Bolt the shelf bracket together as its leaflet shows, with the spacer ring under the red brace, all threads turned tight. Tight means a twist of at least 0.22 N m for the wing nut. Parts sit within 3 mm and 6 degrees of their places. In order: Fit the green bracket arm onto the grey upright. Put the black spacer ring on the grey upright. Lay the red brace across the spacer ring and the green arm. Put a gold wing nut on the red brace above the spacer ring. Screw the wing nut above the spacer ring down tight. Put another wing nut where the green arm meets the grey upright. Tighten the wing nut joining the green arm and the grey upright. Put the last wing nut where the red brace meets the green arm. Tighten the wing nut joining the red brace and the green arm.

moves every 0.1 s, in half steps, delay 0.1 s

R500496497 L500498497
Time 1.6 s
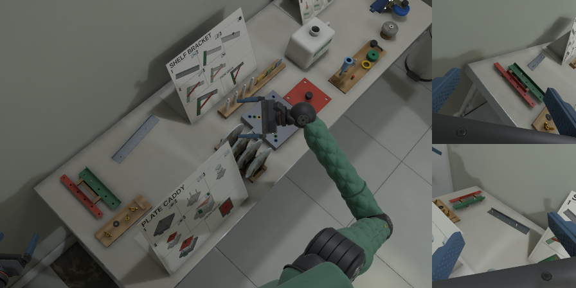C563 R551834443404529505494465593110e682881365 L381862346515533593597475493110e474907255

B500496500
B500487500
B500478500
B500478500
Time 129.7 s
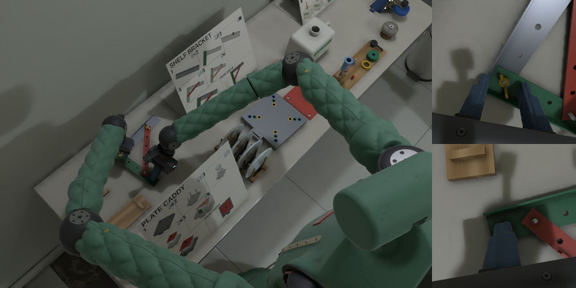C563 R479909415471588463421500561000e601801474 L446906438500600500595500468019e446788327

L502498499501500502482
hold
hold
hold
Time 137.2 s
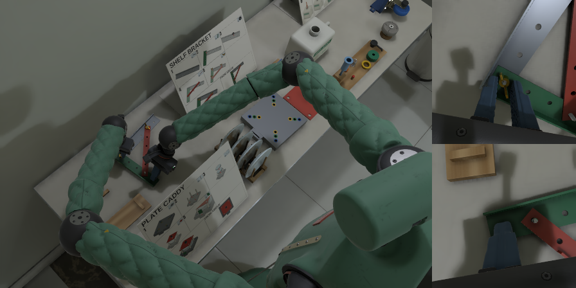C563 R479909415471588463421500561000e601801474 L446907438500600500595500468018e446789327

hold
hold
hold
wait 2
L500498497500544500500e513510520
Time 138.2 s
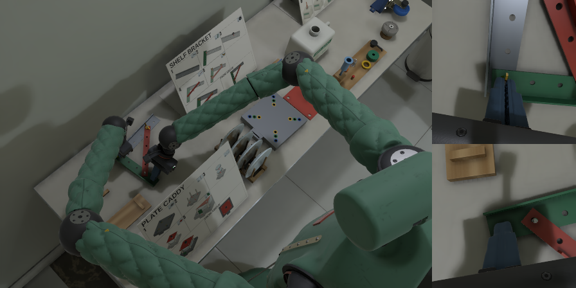C563 R479909415471588463421500561000e601801474 L446907438500600500559500419002e446788327

L502498499500610500500
L502498499500612500500e513510517
L500498497501612502500
L502498499501610502500e512510519
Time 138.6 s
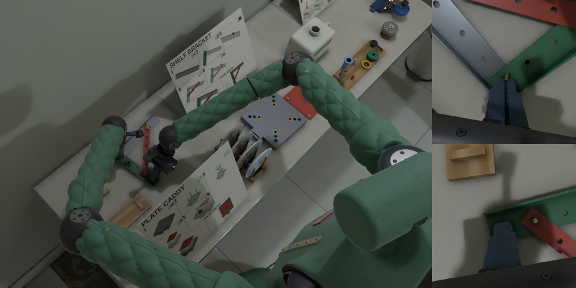C563 R479909415471588463421500561000e601801474 L446907438501600500482500402002e446787328

L500498497500608500500
L502498499500612500500e514510522
L502498499501612502500
L502498499501610502500
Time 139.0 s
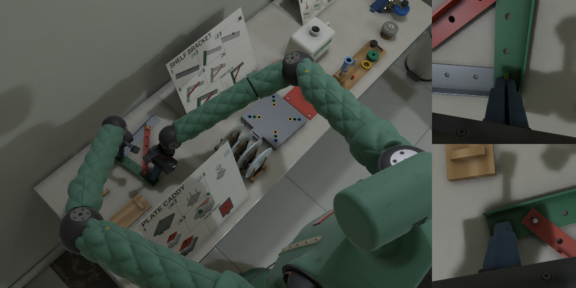C563 R479909415471588463421500561000e601801474 L446907438501600500416501445002e446786328

L502498499500610500500e513514517
L502498499500612500500
L502498499500608500500e513512517
L500498497500608500500
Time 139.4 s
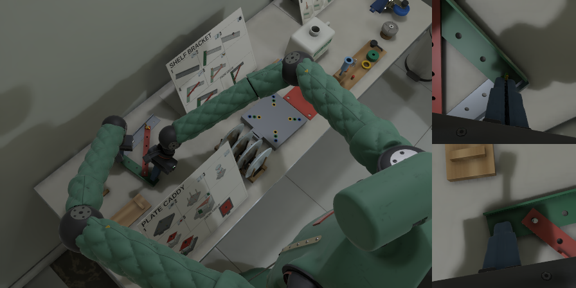C563 R479909415471588463421500561000e601801474 L446907438500600500402500522002e446786329

L500498497500612500500e512512516
L500498497500610500500
L503498498500610500500e512512516
L502498496500608500500
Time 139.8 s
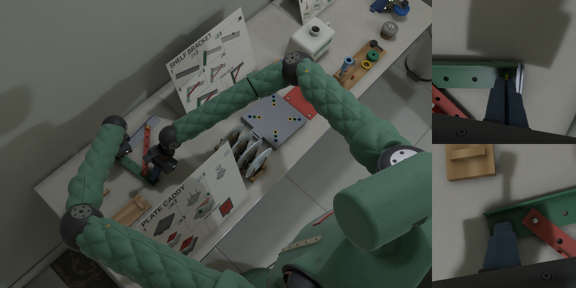C563 R479909415471588463421500561000e601801474 L446907438500600499449501586002e446785329

L502498496500610500500e512512516
L502498496500610500500
L502498496500610500500e512512516
L502498496500610500500
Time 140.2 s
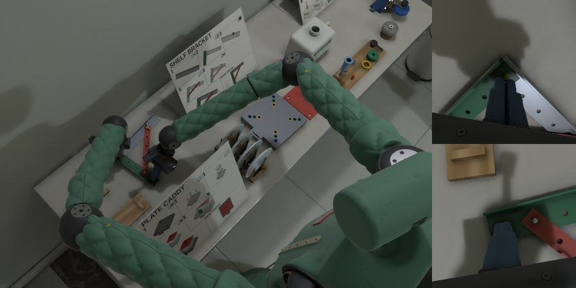C563 R479909415471588462421500561000e601801474 L446907438500600500526500597002e446785329

L502498496500604500500e512514516
L502498496500566500500
L502498496500526500500
hold
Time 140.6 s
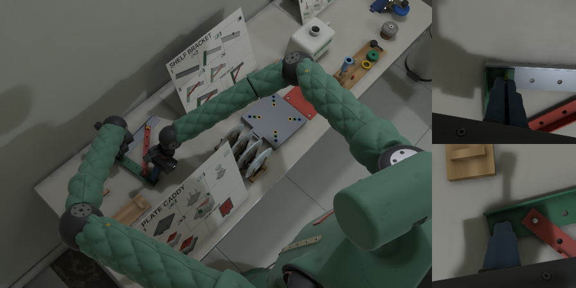C563 R479909415471588462421500561000e601801474 L446907439500600500575500566002e446784329

hold
L502498496500544500500
L502498496500580500500e512516519
L499498496498564501500
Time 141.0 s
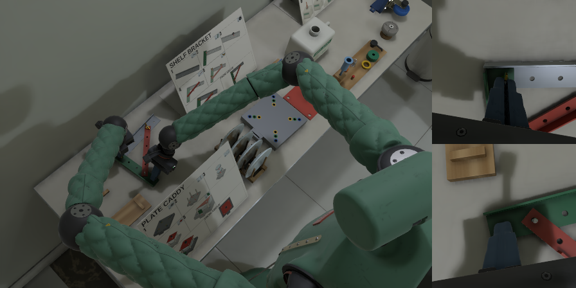C563 R479909415471588462421500561000e601801474 L447907439500600501590500543007e446784329

hold
L499496496
hold
L499496496500504500509
hold
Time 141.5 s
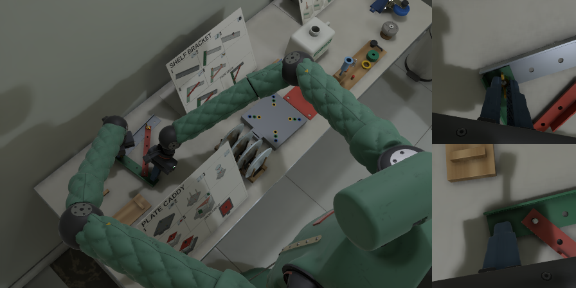C563 R479909415471588462421500561000e601801474 L447907439500600500594500534009e446784330

hold
hold
hold
hold
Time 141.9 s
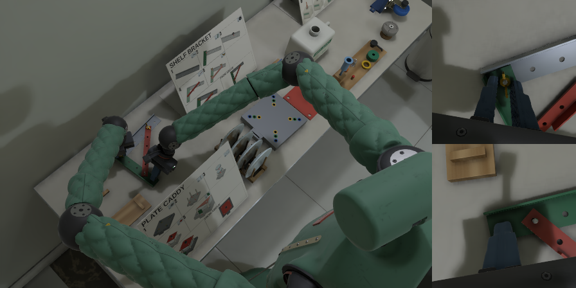C563 R479909415471588462421500561000e601801474 L446907438500600500594500533018e446784329

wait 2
R502500499 L502494499
R502484499 L500478497
R504462499 L501462492500500500496
R516432508 L500454467500492500500
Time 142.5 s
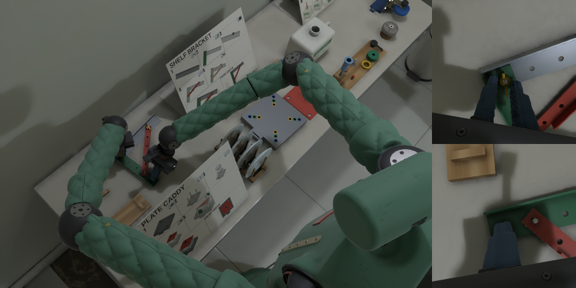C563 R479908415471588462421500561000e602800475 L446904438500600500595500532018e444782328

R533416520e534460527 L500458437500482500500
R558426536e553458532 L496470410500474500500
R576442550e573466532 L495482392500468500500
R587456557e586474530 L494492384499466498500
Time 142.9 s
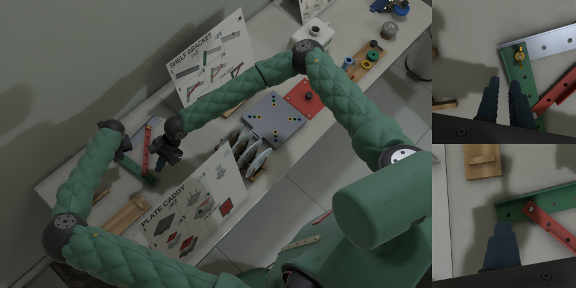C563 R488893421471588463421500561000e615789482 L446897424499600500589500546014e436775312

R587458557e585474525 L495492385499468498500
R580464552e580480519 L495494385499468498500
R569472547e568484513 L492494382500466500500
R541496527 L495494385500466500500
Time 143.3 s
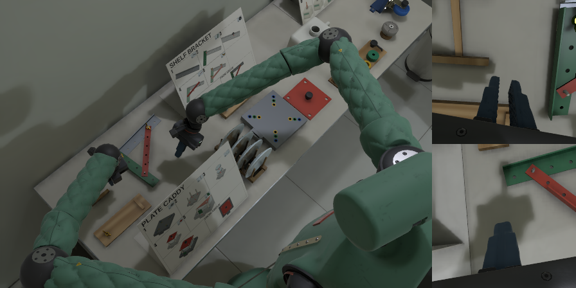C563 R505885433471588463421500561000e634783487 L444896400500600500575500566014e430771291

R517514509 L495494382499466498500e488494413
R503516498 L494494384499466498500e492494415
L492494388500468500500e496492412
L494496394498470501500
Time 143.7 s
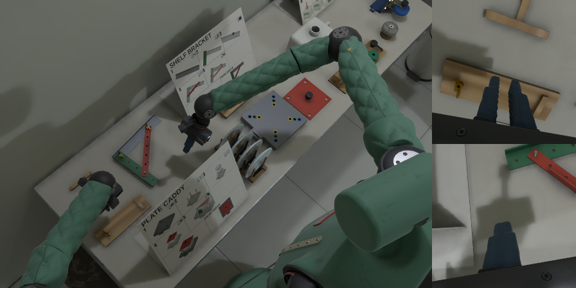C563 R509887435471588463421500561000e636784487 L443895376500600500557500582014e428768269

L498498408497474500500
L502510448499484498500
L503522480
L502518499
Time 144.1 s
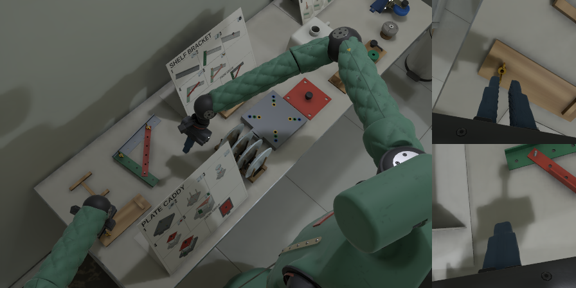C563 R509886435471588463421500561000e636784487 L442896360500600500543500590014e428769258

hold
hold
hold
R503496498
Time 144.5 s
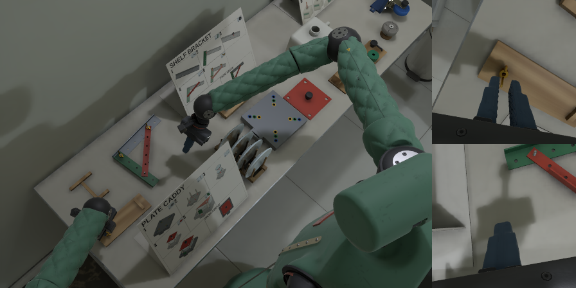C563 R509887435471588463421500561000e635784487 L442898360500600500543500590014e428769258

hold
R502498499
R502498499 L503498500
hold
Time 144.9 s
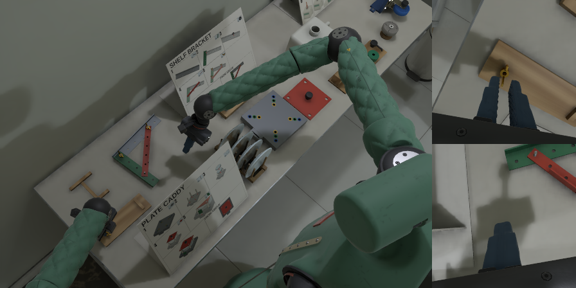C563 R509887435471588463421500561000e635784487 L442898360500600500543500590014e428769258

hold
L503496500
hold
L504506499500502500500
L503522498500506500500
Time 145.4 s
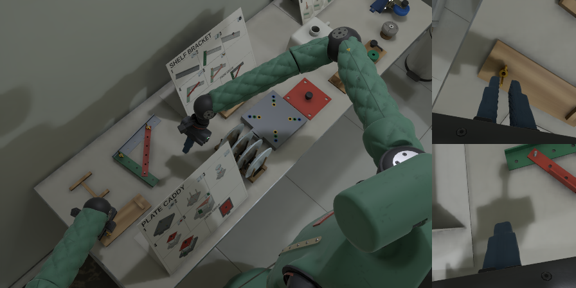C563 R509887435471588463421500561000e635784487 L442898361500600500543500590014e428770258

L500532497
L502530499501502502500
L503520500
hold
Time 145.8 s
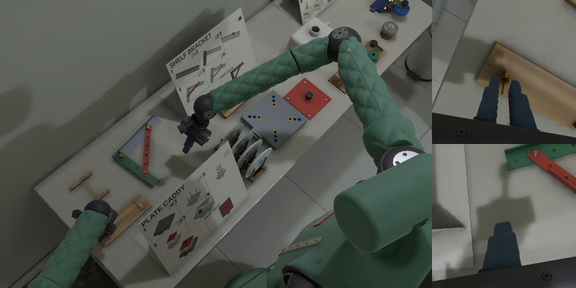C563 R509887435471588463421500561000e635784487 L442905360500600500546500589014e429773260

hold
L502496499
hold
hold
hold
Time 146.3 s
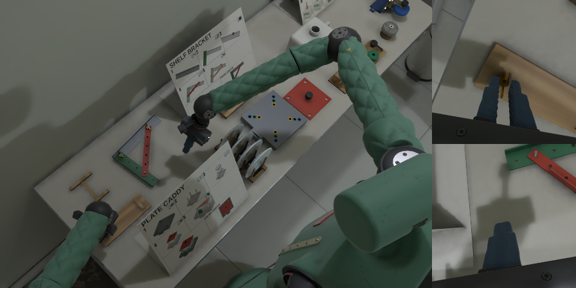C563 R509887435471588463421500561000e635784487 L442906360500600500546500589014e429773260

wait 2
R485500507500504500500 L502498499500500500486
R465504517498510501500
R438508530498516504500e450522488
R417514544498522504500e435524485
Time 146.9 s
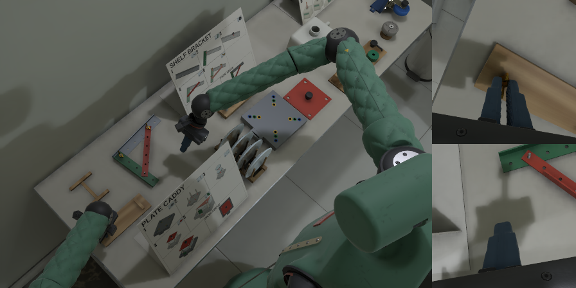C563 R504888438469588463424500565000e631786486 L442906360500600500546500589002e429773260

R402516550500526503500e424526480
R399516550498528504500e419528477 L502494499
R399512550498526504500 L502478499
R401514551498526504500 L505460504e497484512
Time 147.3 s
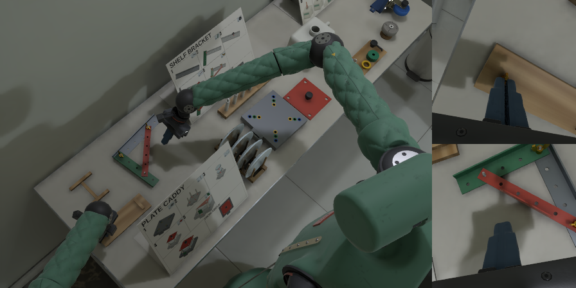C563 R480892450460586469438500579000e617790483 L441904360500600500546500589002e429773259

R407518549498528504500 L515444526
R417526546498526504500 L529440551
R449548529500516503500 L540460575
R477564516e452550464 L548482592e504512603
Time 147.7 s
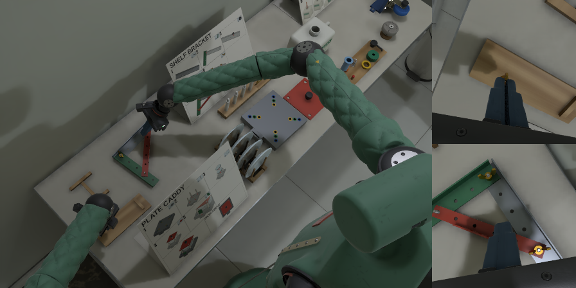C563 R464897458455585474451501587000e604797476 L445895367500600500546500589002e428769266

R496556505e467542470 L553492601498498501500
R501534502 L551492602
R504520499 L553492601
R505512496 L551494595
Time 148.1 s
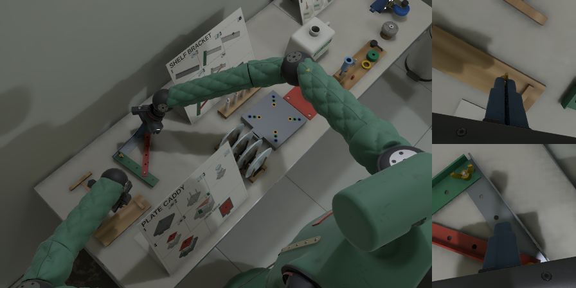C563 R462909459454585474452501588000e601802473 L456894391500600499545501589002e430771287

R502508496 L550492598e523522606
R503510498 L551494599500498500500e529520609
L549496599e532522604
L546504593e536528599
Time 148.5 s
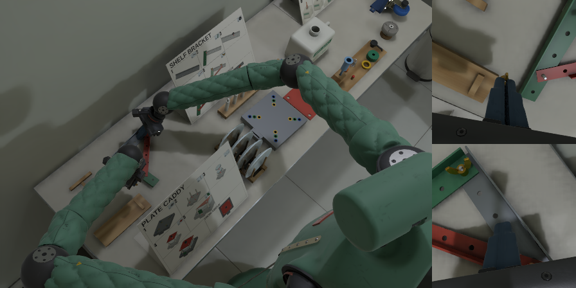C563 R462910459453585475452500588000e601803473 L467893412500600499544501590002e435774308

L531524560e531534570
L514540527e525540542
L502540503e516536521
L500526497
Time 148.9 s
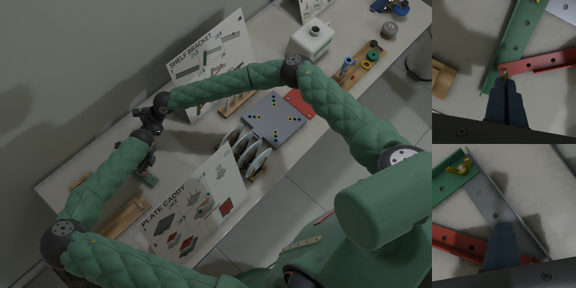C563 R462910459453584474452500588000e601804473 L471899421500600499544501590002e439780317

L500512497
hold
hold
hold
hold
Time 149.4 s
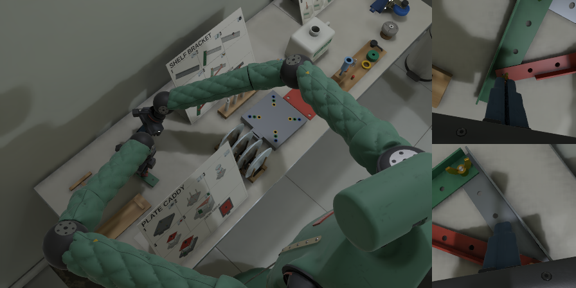C563 R462910459453585474452500588000e601804473 L471902421500600499544501590002e439781317

hold
L502498496
hold
L500496497
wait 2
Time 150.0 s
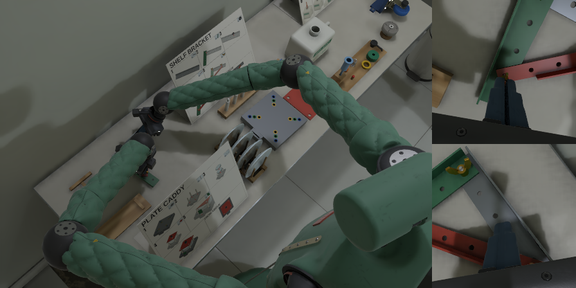C563 R462910459453585474452500588000e601804473 L471902420500600499544501590002e439781317

L503498500502498499500
L503500500
hold
hold
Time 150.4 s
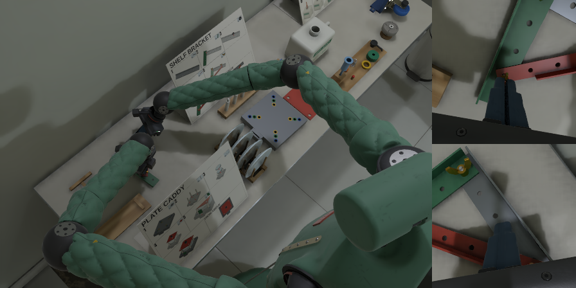C563 R462910459453585474452500588000e601804473 L471902421500600500543500590002e439781317

L502498499
L502500499
L502502499
L502504499
L502506499
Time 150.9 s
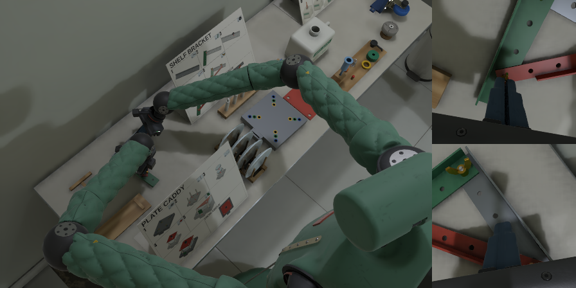C563 R462910459453585474452500588000e601804473 L471903421500600500543500590002e439782317

L502508499
L502506499
L502502499
L500500497
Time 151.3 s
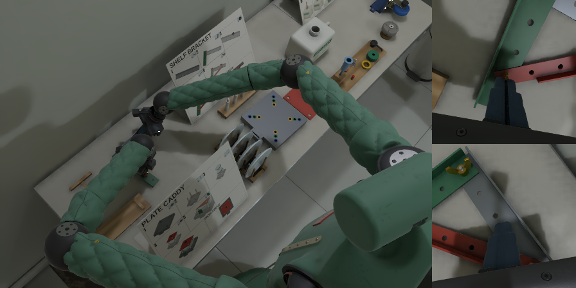C563 R462910459453585474452500588000e601804473 L471905421500600500543500590002e440783317

hold
hold
L500498497500536500500
L500498497500574500500e506494518
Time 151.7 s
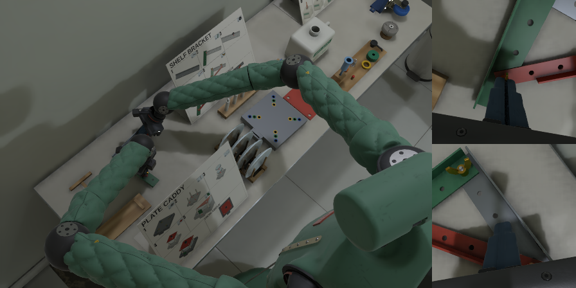C563 R462910459453585474452500588000e601804473 L471905421501600500558499581002e440783317

L500498497498590501500
L500498497498588501500
L500498497500590500500e506496518
L500498497500588500500
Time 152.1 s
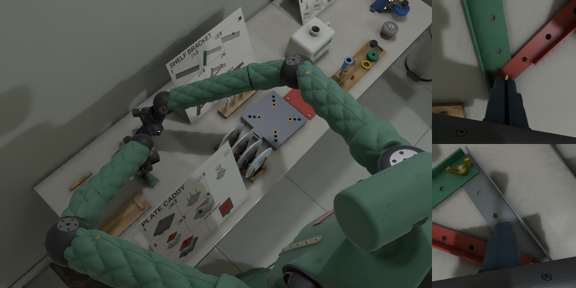C563 R462910459453585474452500588000e601804473 L471905421500600500596500529002e440780319

L500498497500590500500
L500498497500582500538e507498515
L500498497500552500500
hold
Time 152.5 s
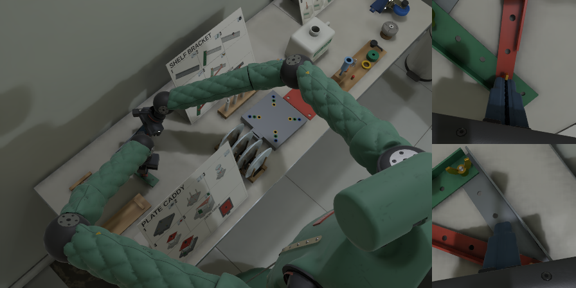C563 R462910459453585474452500588000e601804473 L471905421500600500598500483010e440777321

hold
hold
hold
L502496499501492502500
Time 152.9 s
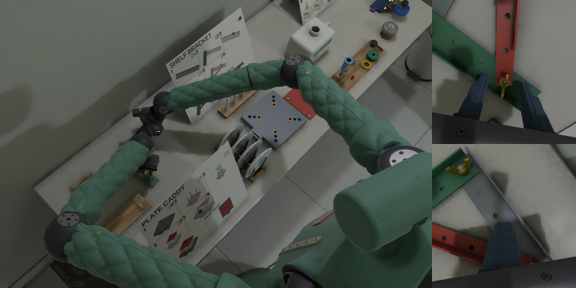C563 R462910459453585474452500588000e601804473 L471905421500600500598500482040e440777321

L502496499501454502500
L502498499500412500500e506522501
L502498499500392500500
L502498499500386500500e506526498
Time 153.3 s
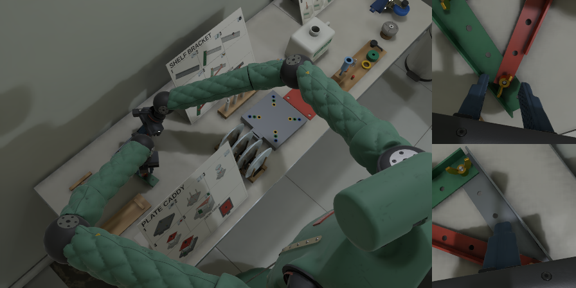C563 R462910459453585474452500588000e601804473 L471905421500600500594500534040e440779320

L500498497500386500500
L499496498500388500500e506526498
L502498496500386500500
L502498499500384500500e507528500
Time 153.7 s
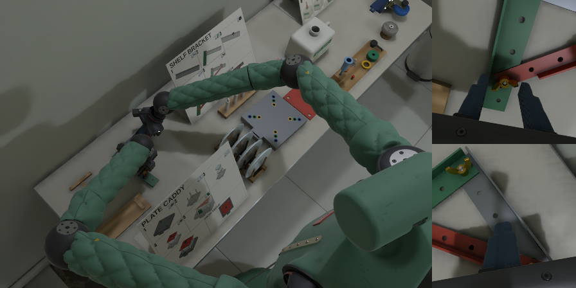C563 R462910459453585474452500588000e601804473 L471905421500600500538500593040e440783317

L502498499500386500500
L503496500500386500500
L503498498500384500500e509532498
L502498499500386500500
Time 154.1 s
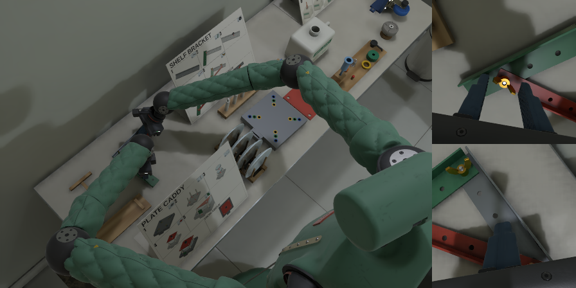C563 R462910459453585474452500588000e601804473 L471905421500600500456500590040e440788314

L500498497498388501500e508526501
L500500497498384501500
L500496500500386500500
L502498499500384500500e511534494
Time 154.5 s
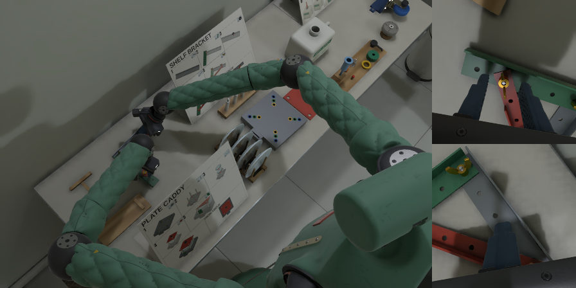C563 R462910459453585474452500588000e601804473 L471905421500600500402500517040e441793311

L502498499500388500500
L503496500500388500500e512532499
L502498499500386500500
L502496499501384502500e512532499
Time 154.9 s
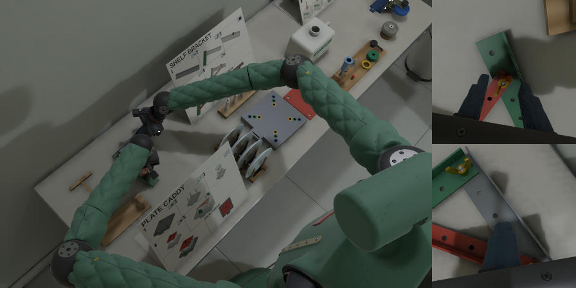C563 R462910459453585474452500588000e601804473 L471905421501600500415500447040e442798308

L502500496500386500500
L502496499500388500500e513534497
L502500499500388500500
L500498500501388502500e514534499
